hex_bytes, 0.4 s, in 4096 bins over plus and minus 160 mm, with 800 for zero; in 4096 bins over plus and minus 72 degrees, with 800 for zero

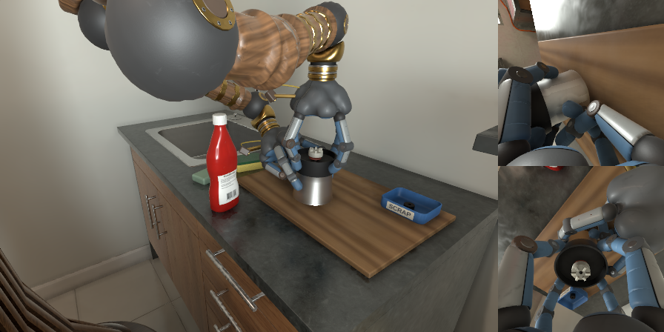R 152 253 621, -1 100 0, 84 1 54, 91, tips 0 -55 178, 55 -1 179, 0 55 179, -55 0 178. L 134 345 649, 42 62 -66, -83 56 -1, 13, tips 0 -37 114, 71 2 179, -2 -70 179, 22 0 130. Base. Camera 365, -1 40 92, 100 2 0

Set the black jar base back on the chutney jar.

7FB7FF83F7F57FD8019C4800800800800800800800800800800800800800800800800800800FF4800800800800800800800800800800800800800800800
